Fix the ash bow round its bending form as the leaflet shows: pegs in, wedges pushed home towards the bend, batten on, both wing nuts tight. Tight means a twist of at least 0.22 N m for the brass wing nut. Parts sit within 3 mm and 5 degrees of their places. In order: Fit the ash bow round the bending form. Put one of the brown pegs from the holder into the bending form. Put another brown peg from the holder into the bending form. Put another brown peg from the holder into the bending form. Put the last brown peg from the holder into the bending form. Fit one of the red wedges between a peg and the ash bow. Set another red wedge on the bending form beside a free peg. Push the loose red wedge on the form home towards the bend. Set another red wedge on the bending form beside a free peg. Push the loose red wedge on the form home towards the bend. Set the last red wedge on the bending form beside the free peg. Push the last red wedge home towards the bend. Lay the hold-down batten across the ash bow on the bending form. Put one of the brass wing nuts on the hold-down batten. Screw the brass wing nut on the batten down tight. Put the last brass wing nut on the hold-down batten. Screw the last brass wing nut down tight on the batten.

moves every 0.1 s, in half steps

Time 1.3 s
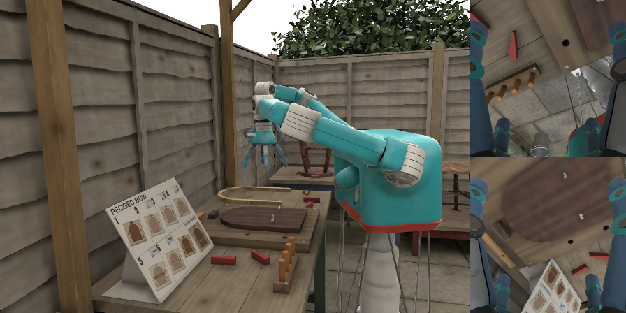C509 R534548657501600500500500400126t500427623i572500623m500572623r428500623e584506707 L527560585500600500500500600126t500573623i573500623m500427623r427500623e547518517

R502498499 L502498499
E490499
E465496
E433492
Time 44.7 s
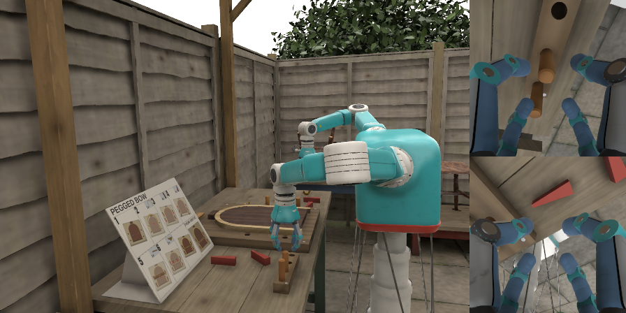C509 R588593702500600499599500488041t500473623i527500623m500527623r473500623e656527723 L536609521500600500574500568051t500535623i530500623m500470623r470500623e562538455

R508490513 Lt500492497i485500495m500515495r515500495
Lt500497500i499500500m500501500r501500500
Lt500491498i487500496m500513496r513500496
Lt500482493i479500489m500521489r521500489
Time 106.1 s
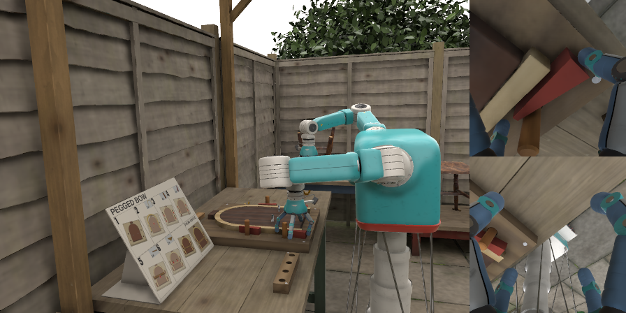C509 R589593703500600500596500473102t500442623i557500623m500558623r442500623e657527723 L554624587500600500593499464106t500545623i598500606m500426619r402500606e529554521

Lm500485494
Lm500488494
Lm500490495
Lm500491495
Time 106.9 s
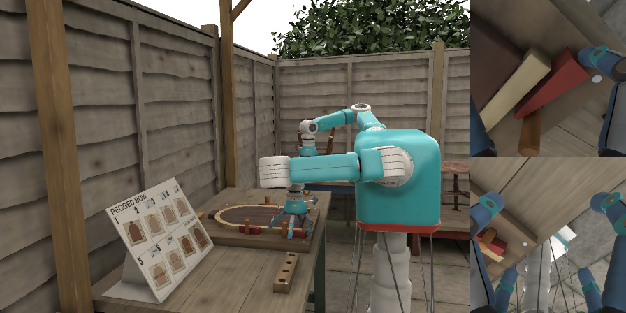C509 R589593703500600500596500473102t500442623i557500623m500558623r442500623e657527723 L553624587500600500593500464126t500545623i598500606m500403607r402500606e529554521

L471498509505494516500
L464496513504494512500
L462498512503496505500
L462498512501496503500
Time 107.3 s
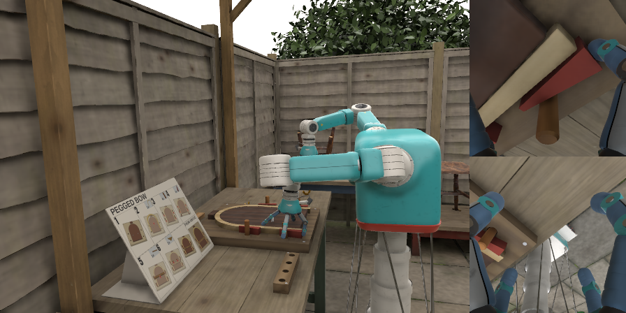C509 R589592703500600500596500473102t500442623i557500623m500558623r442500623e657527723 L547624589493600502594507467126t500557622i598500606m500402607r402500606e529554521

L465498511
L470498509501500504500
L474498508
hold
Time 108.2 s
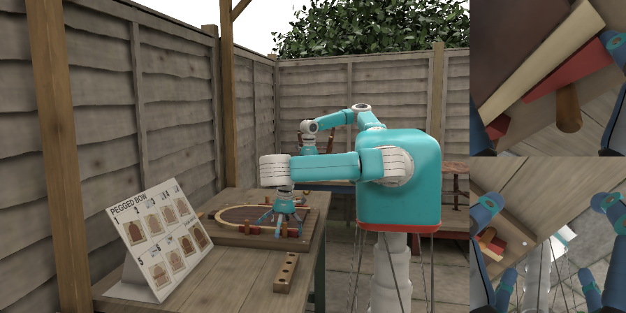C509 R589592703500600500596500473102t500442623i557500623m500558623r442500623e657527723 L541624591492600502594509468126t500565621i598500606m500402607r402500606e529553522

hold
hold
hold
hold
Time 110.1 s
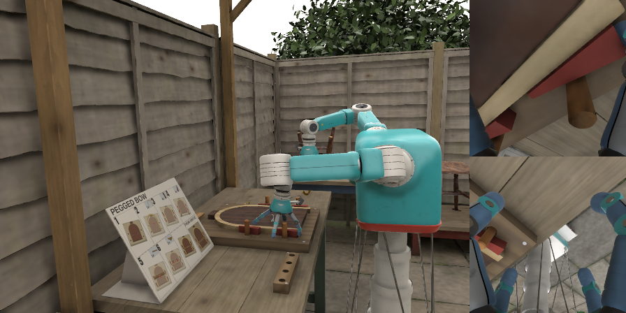C509 R589592703500600500596500473102t500442623i557500623m500558623r442500623e657527723 L539624592490599502594511467126t500574618i598500606m500402607r402500606e529553522

hold
hold
hold
L501498498t500485508i466500517m500533517r534500517
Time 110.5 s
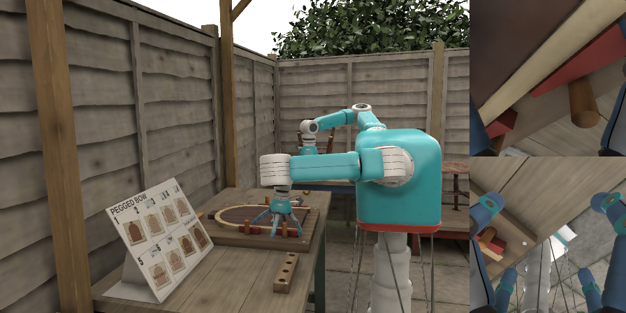C509 R589592703500600500596500473102t500442623i557500623m500558623r442500623e657527723 L539624592489599502594511467126t500575618i598500607m500403607r402500607e529553522

L522496493t500495506i462500517m500537517r538500517
L535490489i468500512r532500512
L544482483t500501501i475500506m500518503r518500503
L532458486t500491502i478500507m500514503r513500503
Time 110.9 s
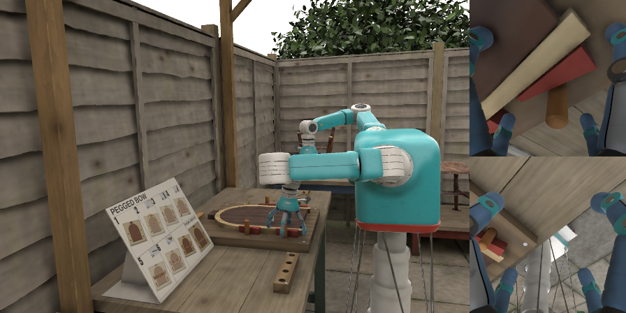C509 R589593703500600500596500473102t500442623i557500623m500558623r442500623e657527723 L546621590487599504594513468118t500571623i564500622m500440623r440500623e529552521

L514430496499500502500t500474503i463500503m500533500r533500501
L504416501t500458499i448500492m500551490r551500490
L502422501t500506497i505500498m500493498r494500498e504448495
L501450498t500513497
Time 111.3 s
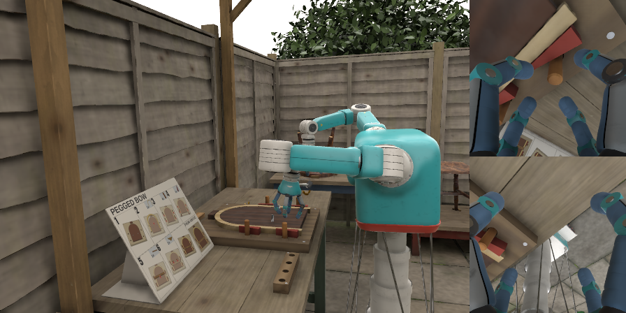C509 R589593703500600500596500473102t500442623i557500623m500558623r442500623e657527723 L546605590486599504594514468070t500549626i535500624m500466623r466500623e530542520

Lt500509498i521500501m500477502r477500502
Lt500501498i513500499m500486499r486500499
Lt500501499i507500499m500493499r492500499
L502498501
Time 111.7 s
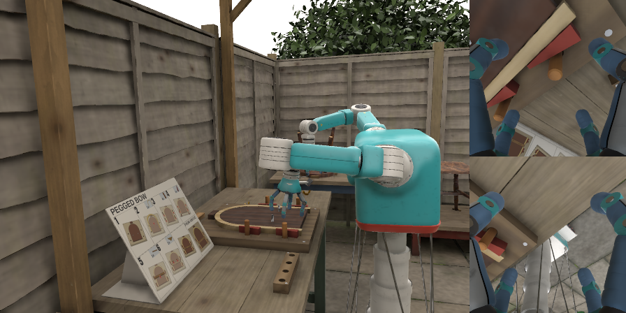C509 R589593703500600500596500473102t500442623i557500623m500558623r442500623e657527723 L546605590487599504594514468098t500556623i555500624m500444623r445500623e530541520

hold
hold
L502498501
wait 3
B500500502
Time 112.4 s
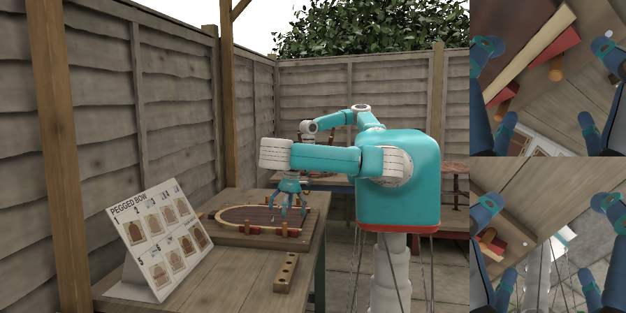C509 R589593703500600500596500473102t500442623i557500623m500558623r442500623e657527723 L546605590487599504594514468102t500558623i557500623m500443623r442500623e530541520

B501500509
B503500520
B504500533
R499496497 L501498498 B505501542
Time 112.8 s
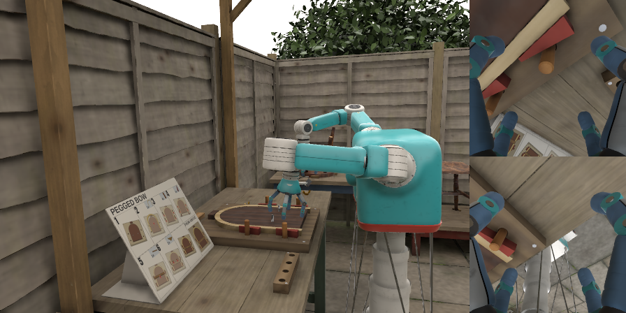C509 R580592701500600500598500479102t500442623i557500623m500558623r442500623e649527725 L545605585486599503596514474102t500558623i557500623m500443623r442500623e532541516

B506503550
B508504557
L498498499 B509505563
R498500499 L499498497500498500500 B510507566
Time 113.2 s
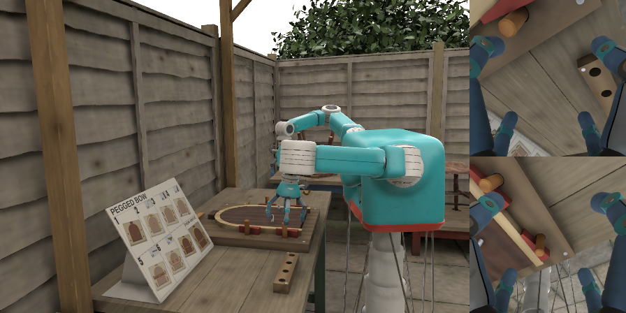C509 R555592690500600500600500498102t500442623i557500623m500558623r442500623e620527726 L542605569486599500599514493102t500558623i557500623m500442623r442500623e542541500

B510509568
B510512569
B511514569
B512517568
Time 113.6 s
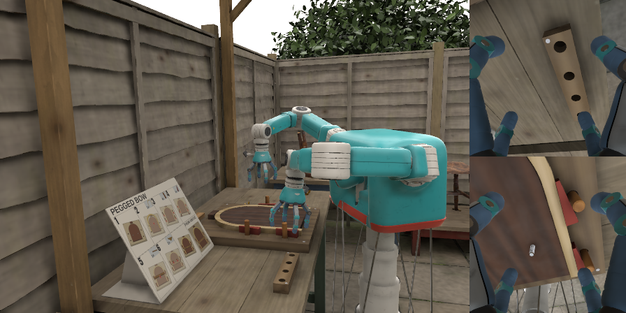C509 R527593670500600500598500522102t500442623i557500623m500558623r442500623e582527721 L543605549487599497598514517102t500558623i557500623m500442623r442500623e559541482

B513519565
B513521561
B513523553
B513525547
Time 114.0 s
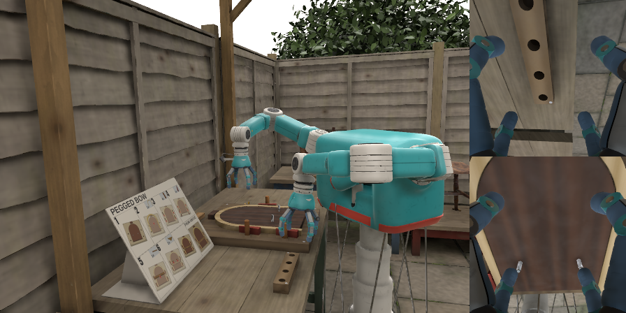C509 R504593644500600500590500544102t500442623i557500623m500558623r442500623e545527706 L548605531488599494591514539102t500558623i557500623m500442623r442500623e580541469

B512527539
B510529532
R503496501 B508531524
B506532514
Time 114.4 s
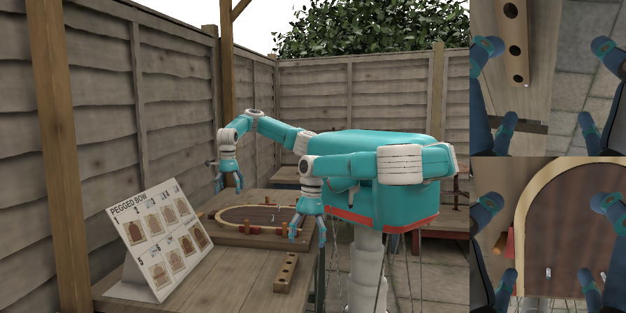C509 R492592625500600500583500556102t500442623i557500623m500558623r442500623e522527691 L552605520489599492584514552102t500558623i557500623m500442623r442500623e594541463

R501498502 B505534504
L501496504500502500500 B503534499
hold
hold
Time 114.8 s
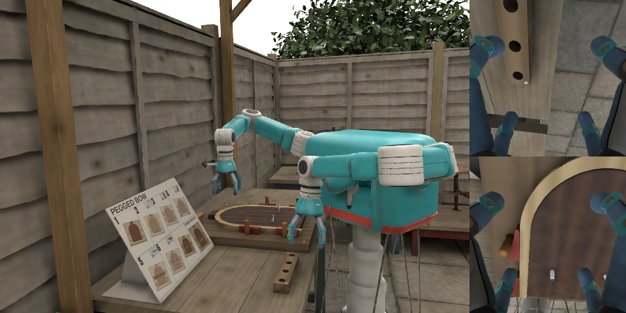C509 R491593624500600500583500556102t500442623i557500623m500558623r442500623e519527689 L551605519489599492585514551102t500558623i557500623m500442623r442500623e594541462

R503496503
hold
hold
hold
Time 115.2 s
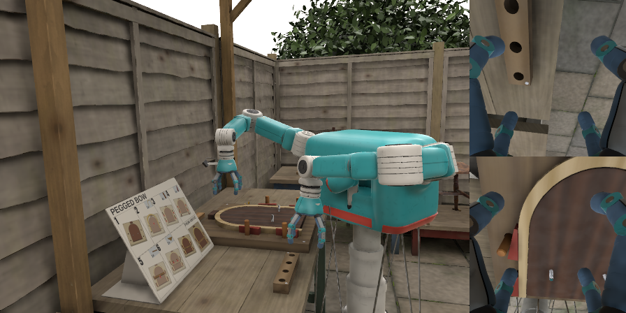C509 R491592625500600500583500556102t500442623i557500623m500558623r442500623e520527690 L551605519489599492585514551102t500558623i557500623m500442623r442500623e594541462

hold
R478512515500478500500t500504500i498500500m500497500r503500500 B500500500
R451530528500456500500t500512500i490500500m500489500r512500500
R432544540500440500500t500512500i489500500m500488500r513500500
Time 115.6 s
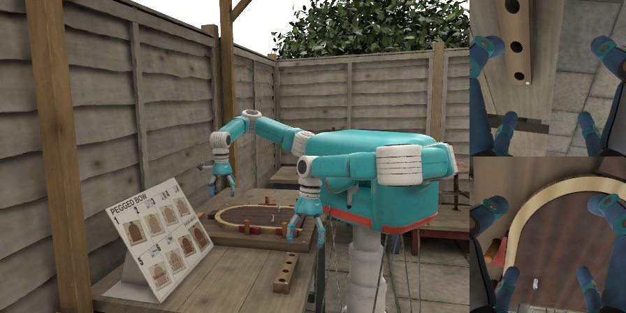C509 R484597629500600500569500572089t500449623i553500623m500552623r448500623e519528690 L550605519489599492585514551102t500558623i557500623m500442623r442500623e593541462

R423546545501432502500t500509500i489500500m500488500r512500500
R419548545499426503500i496500500m500495500r505500500
R418550543501424502500t500503500i495500500m500495500r504500500 L502498499
R419552545501424502500t500500499i499500500m500499500r501500500
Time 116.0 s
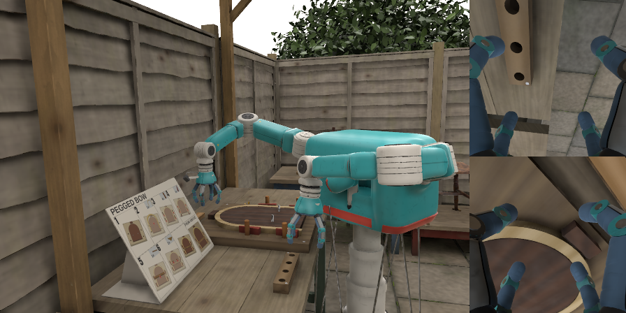C509 R467608638500600500523500597075t500456623i545500623m500544623r456500623e516532688 L551605519489599492585514551102t500558623i557500623m500442623r442500623e593541462

R419552547500426500500t500506499i482500497m500483497r517500497
R421552546498426501500t500503500i497500500m500498500r502500500e469524469
R424554543499426503500t500513498i484500497m500484497r516500497
R435556538501436504500t500499500i506500501m500506501r494500501
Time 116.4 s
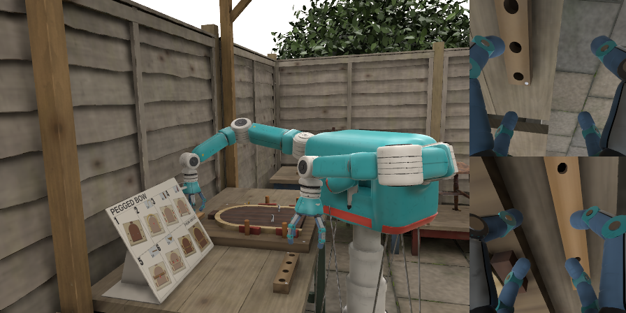C509 R450620647500600500470500595056t500464622i534500622m500533622r467500622e509537681 L551605519489599492585514551102t500558623i557500623m500442623r442500623e594541462

R452554532501452502500
R475532518501472502500t500494501 L501496502
R494510507i504500500
R501496502
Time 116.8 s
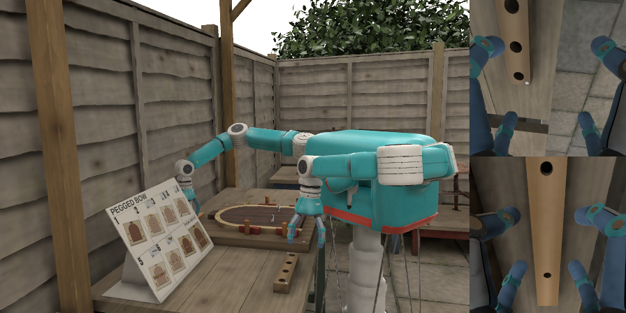C509 R445627651500600500454500589069t500458623i541500623m500541623r459500623e505543677 L551605519489599492585514551102t500558623i557500623m500442623r442500623e594541462

hold
R501498502 L501498502
R504506505
R505516509
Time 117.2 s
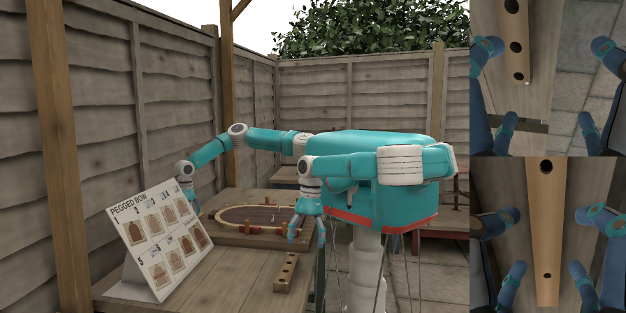C509 R445628651500600500454500589070t500458623i542500623m500541623r459500623e505543678 L551605519489599492585514551102t500558623i557500623m500442623r442500623e594541462

R507522512
R506522510
R503518507
R501516504
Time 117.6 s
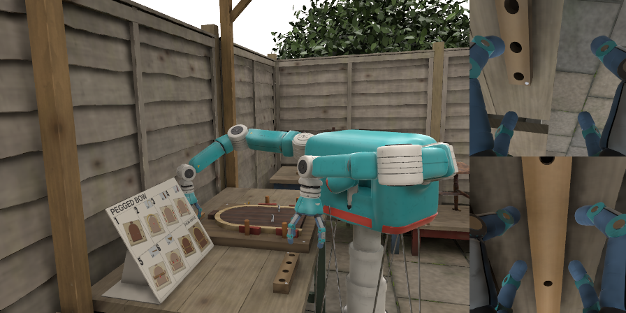C509 R446633653500600500454500589070t500458623i542500623m500541623r459500623e505545678 L551605519489599492585514551102t500558623i557500623m500442623r442500623e594541462

R501516502
R502514499
R502508499
R503504501
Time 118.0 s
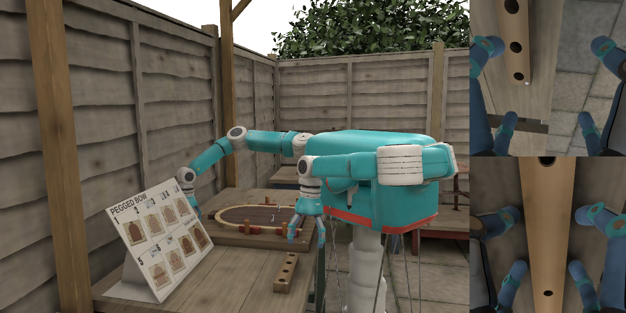C509 R446636653500600500454500589070t500458623i542500623m500541623r459500623e505547677 L551605519489599492585514551102t500558623i557500623m500442623r442500623e594541462

hold
hold
hold
Rt500508500i492500500m500492500r508500500
